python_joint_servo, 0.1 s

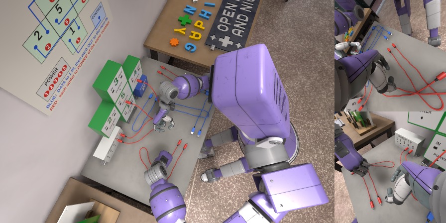R joints 15 29 5 134 55 -93 40, 330 -151 120, -33 56 -76, 93 4 -37, 12, tips 17 28 106, 17 66 108, 7 44 74, -10 40 66. L joints 101 30 -101 105 93 -56 -71, 393 -1 86, 28 0 -96, 70 68 21, 12, tips 17 -28 107, 18 -66 108, 6 -44 74, -10 -40 66. Torso joints 441. Base. Camera 384 115 1094, -7 -35 -93, -98 22 -1
right.servo_j([0.254, 0.504, 0.094, 2.343, 0.966, -1.615, 0.703])
right.gripper.move(0.012)
right.move_thumb(0.017, 0.028, 0.106)
right.move_index(0.017, 0.066, 0.108)
right.move_middle(0.007, 0.044, 0.074)
right.move_ring(-0.010, 0.040, 0.066)
left.servo_j([1.768, 0.529, -1.761, 1.836, 1.625, -0.976, -1.232])
left.gripper.move(0.012)
left.move_thumb(0.017, -0.028, 0.107)
left.move_index(0.018, -0.066, 0.108)
left.move_middle(0.006, -0.044, 0.074)
left.move_ring(-0.010, -0.040, 0.066)
torso.move(0.441)
base.move(0.000, 0.000, 0.000)

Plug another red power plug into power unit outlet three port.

right.servo_j([0.280, 0.491, -0.035, 2.331, 0.947, -1.559, 0.572])
right.move_thumb(0.017, 0.028, 0.107)
right.move_middle(0.007, 0.044, 0.073)
left.servo_j([1.744, 0.499, -1.751, 1.611, 1.857, -1.202, -1.487])
left.move_index(0.017, -0.067, 0.108)
